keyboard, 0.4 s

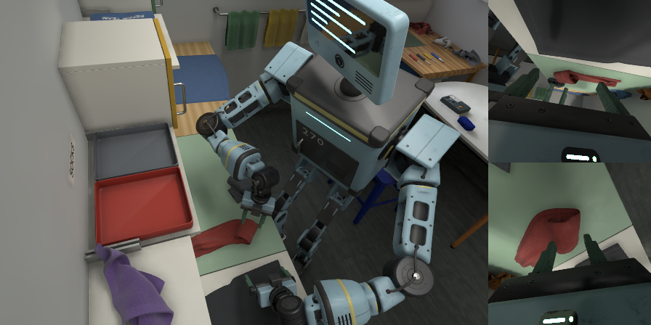R 120 940 536, -10 97 -23, 98 6 -20, 53. L 159 933 343, -20 67 72, -96 0 -26, 110. Base. Camera 1012, 7 75 66, 100 -10 0

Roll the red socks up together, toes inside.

R> d1 s1 j1 z3
